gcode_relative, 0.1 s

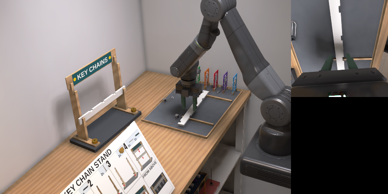R 505 -139 55, 0 0 -100, -100 -5 0, 42. Base. Camera -242 1352 1107, 47 -72 -51, -86 -51 -8

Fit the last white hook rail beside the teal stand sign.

G91 G1 X-0.6 Y0.6 Z-0.6
